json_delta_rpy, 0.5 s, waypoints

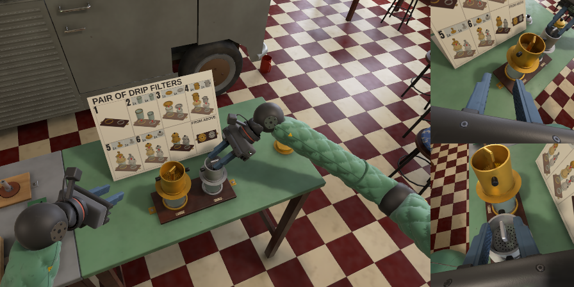R 714 154 170, -13 76 -63, 99 17 -1, 33. L 611 449 248, 60 -51 -61, -65 -76 0, 33. Base. Camera 178 324 945, 60 -19 -78, -23 -97 5

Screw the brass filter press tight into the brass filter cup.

{"right": {"position": {"x": 1.2, "y": -8.7, "z": 38.2}, "rotation": {"roll": -2.7, "pitch": -1.3, "yaw": 2.0}}, "left": {"position": {"x": 16.1, "y": -43.8, "z": -34.4}, "rotation": {"roll": -5.2, "pitch": -5.9, "yaw": -1.6}, "grip": 0.65}}
